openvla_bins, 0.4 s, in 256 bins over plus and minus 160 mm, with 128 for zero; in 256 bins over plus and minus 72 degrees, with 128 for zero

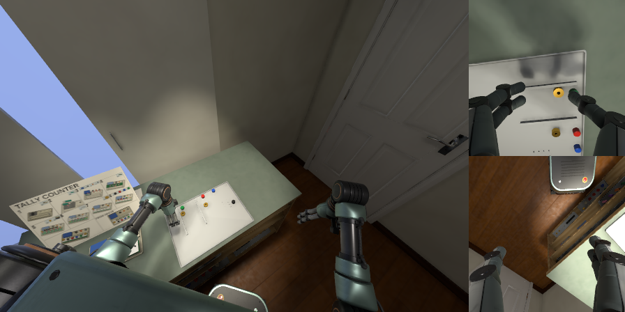R 346 275 639, 0 69 72, -97 -17 16, 126, tips 0 -75 146, 12 74 147, -12 74 147. L -310 310 815, 1 70 72, -37 -66 65, 64, tips 0 41 140, 12 -40 142, -12 -40 142. Base. Head 14 46. Camera 1664, 0 -69 -72

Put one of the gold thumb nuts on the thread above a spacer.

128 128 128 128 128 128 255 128 128 128 128 128 128 128 128 128 197 92 160 128 131 131 130 128 128 128 128 128 128 128 128 128 128 128 128 128 128
